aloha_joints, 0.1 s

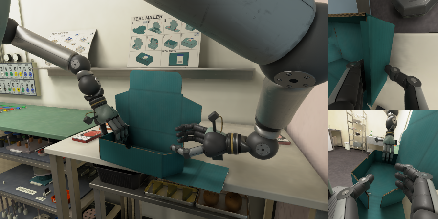R joints 45 57 -72 62 -61 73 74, 474 -277 90, 2 99 -11, 97 1 25, 47, tips 0 -30 144, 23 35 146, 0 35 146, -23 36 146. L joints 85 23 -114 95 -39 0 65, 510 -28 42, 4 -44 -90, 9 90 -43, 5, tips 0 11 141, 23 -11 144, 0 -11 145, -23 -12 146. Torso joints 830. Base. Camera -68 -441 315, 91 35 -21, 36 -93 0
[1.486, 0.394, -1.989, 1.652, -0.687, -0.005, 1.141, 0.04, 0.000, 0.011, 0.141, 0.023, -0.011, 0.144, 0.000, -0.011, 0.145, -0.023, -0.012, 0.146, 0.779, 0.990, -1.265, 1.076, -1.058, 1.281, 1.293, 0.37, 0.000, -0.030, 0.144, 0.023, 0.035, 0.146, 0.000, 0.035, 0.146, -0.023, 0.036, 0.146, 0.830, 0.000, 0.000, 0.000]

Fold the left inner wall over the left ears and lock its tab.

[1.481, 0.401, -1.981, 1.650, -0.670, 0.012, 1.130, 0.00, 0.000, -0.006, 0.132, 0.023, -0.005, 0.141, 0.000, -0.002, 0.142, -0.023, 0.000, 0.141, 0.783, 0.964, -1.301, 1.040, -1.059, 1.294, 1.303, 0.43, 0.000, -0.036, 0.144, 0.023, 0.035, 0.146, 0.000, 0.035, 0.146, -0.023, 0.035, 0.146, 0.829, 0.000, 0.000, 0.000]
